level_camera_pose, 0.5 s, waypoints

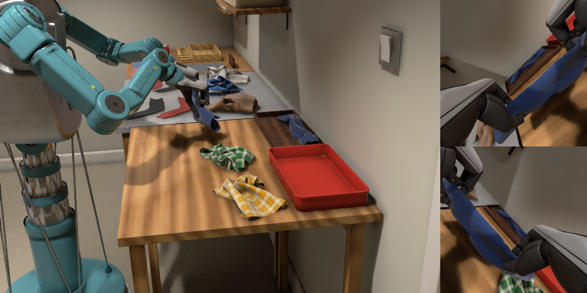R -80 478 1530, 15 99 5, 95 -15 28, 0, tips 14 34 126, 17 52 126, 7 45 63. L -116 478 1710, 16 99 2, -98 16 -13, 0, tips 16 -35 124, 17 -52 125, 7 -45 62. Base. Camera 603, -1 37 93, 100 3 0
R480619632515599505595485528000t500500500i500500500m500500500 L471619678516599502402516487000t500500500i500500500m500500500 B500500500

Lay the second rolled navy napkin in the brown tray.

R486619635515599505594484529001t504526490i504477489m500500501 L477619680516599502402516487000t501483494i503516493
